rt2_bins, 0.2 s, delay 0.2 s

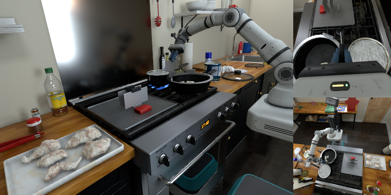R 720 70 1134, 0 68 -74, 100 1 1, 13. Base. Camera -60 1055 1331, 69 -64 -35, -70 -71 -7

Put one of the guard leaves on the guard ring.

0 128 128 127 128 128 128 255 128 128 128
